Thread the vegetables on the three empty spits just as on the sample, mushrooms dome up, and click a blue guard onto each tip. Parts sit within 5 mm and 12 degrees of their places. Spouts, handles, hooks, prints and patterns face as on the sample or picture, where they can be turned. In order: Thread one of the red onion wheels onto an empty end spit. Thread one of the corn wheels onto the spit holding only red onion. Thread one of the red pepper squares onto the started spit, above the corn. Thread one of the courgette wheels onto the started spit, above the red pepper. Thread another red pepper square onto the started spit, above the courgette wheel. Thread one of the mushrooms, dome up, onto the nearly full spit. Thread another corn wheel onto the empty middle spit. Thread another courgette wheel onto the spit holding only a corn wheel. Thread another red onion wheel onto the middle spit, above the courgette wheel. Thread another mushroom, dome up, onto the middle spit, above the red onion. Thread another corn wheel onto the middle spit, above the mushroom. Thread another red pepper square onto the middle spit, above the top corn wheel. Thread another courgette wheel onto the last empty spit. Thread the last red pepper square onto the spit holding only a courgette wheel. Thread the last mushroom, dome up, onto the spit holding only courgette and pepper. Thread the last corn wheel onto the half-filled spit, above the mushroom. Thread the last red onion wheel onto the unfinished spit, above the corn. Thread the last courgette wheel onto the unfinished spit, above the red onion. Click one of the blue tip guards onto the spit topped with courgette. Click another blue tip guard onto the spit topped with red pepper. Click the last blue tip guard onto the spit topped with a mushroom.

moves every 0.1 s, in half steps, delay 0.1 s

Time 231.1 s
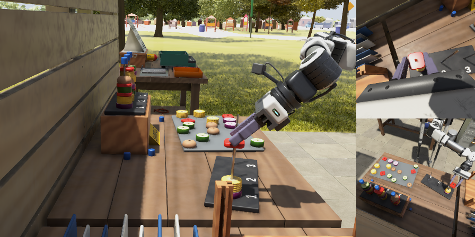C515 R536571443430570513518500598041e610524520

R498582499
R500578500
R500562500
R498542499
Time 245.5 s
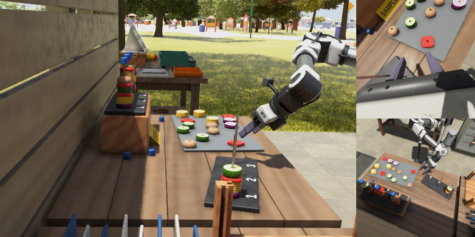C515 R557585518452571552573500568054e621523569

R481518582502518501500
R485526568502514501500
R489536546500508500500
R493538528500504500500
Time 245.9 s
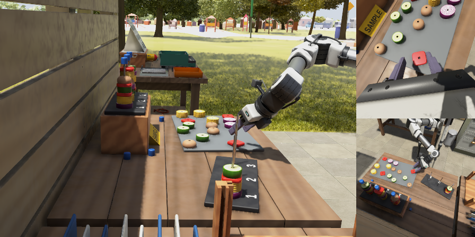C515 R553590533458571557580500560054e624526574

R498530514500502500500
R499518506500502500500
R500508500
hold
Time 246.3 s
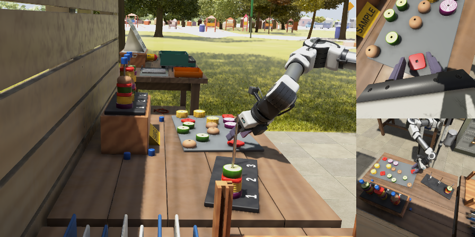C515 R553595534459571557581500559054e624529575

R500500500
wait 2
R500504500500498500500
R501510498
R501512498500498500500
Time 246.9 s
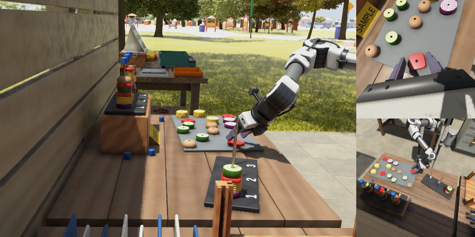C515 R553596534458571557581500559054e624529575

R499512497500498500500
R500512500
R500510500
R500506500
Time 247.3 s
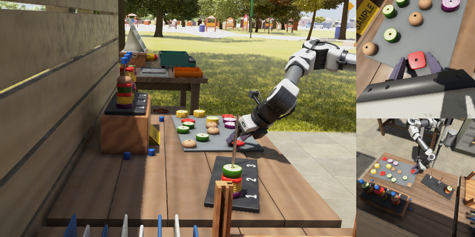C515 R553598534458571557580500560054e624530575

hold
hold
R500500500500500500485
hold
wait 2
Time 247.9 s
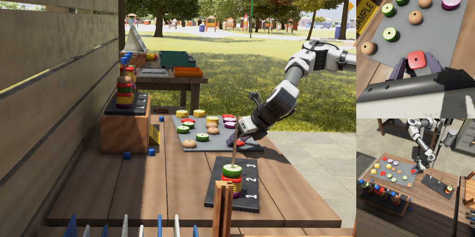C515 R553599534458571557580500560047e624530575

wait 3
R500500500500500500497
hold
hold
R500488500
R500474500
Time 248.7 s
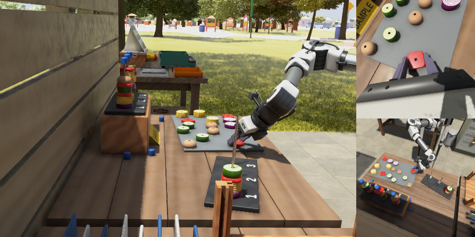C515 R553598534458571557580500560041e624530575

R501454498500498500500
R500438496500496500500
R497430492500494500500
R497432488500492500500
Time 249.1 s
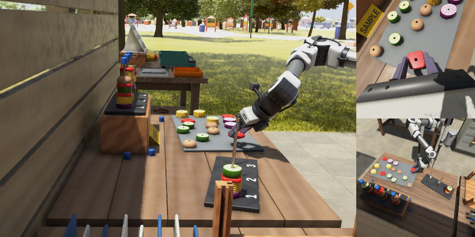C515 R553588534457571556579500562041e626523576

R496438480500490500500
R494442475500490500500
R494446471500488500500
R492446465500488500500
